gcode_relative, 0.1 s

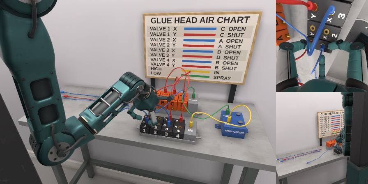R 390 -109 61, 20 5 -98, -95 25 -18, 39, tips 0 -28 137, 24 14 137, -24 14 137. Base. Camera -190 -326 534, 80 35 -48, 37 -93 -5

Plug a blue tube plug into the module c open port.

G91 G1 X-1.9 Y0.1 Z6.1 A0.0 B0.0 C0.5 S67.4
M100 (thumb) 0.0 -7.1 7.6
M100 (index) 3.3 2.9 4.6
M100 (middle) -3.3 1.9 4.6
